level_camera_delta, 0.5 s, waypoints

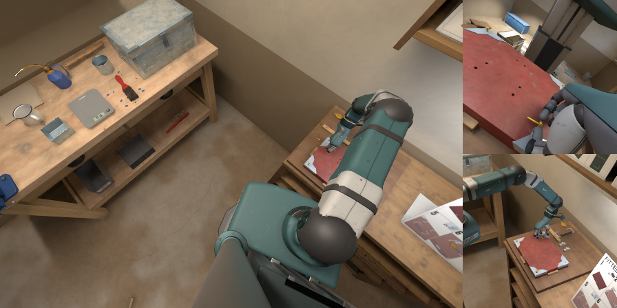R 503 858 365, 10 99 -10, -72 0 -70, 6, tips 18 32 105, 18 62 107, 6 43 71. Camera 907, 0 93 36, 100 0 0

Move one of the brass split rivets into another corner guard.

R500501501499500500494t500504501i501495501m500500503
